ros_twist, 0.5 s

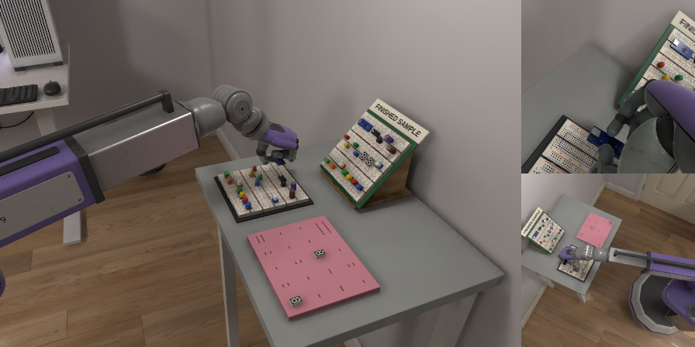R 690 447 850, 2 15 -99, 95 31 7, 0, tips 18 34 104, 19 60 105, 7 33 78, -8 30 70, -17 31 62. Camera 597 -387 1379, 5 83 -56, 100 -7 -1

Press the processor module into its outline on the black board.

twist: {linear: {x: -0.011, y: 0.027, z: -0.046}, angular: {x: 0.03, y: 0.00, z: 0.01}}
gripper: {position: 0.000}
thumb: {thumb_x: 0.000, thumb_y: 0.000, thumb_z: 0.000}
index: {index_x: 0.000, index_y: 0.000, index_z: 0.000}
middle: {middle_x: 0.000, middle_y: 0.000, middle_z: 0.000}
ring: {ring_x: 0.000, ring_y: 0.000, ring_z: 0.000}
little: {little_x: 0.000, little_y: 0.000, little_z: 0.000}
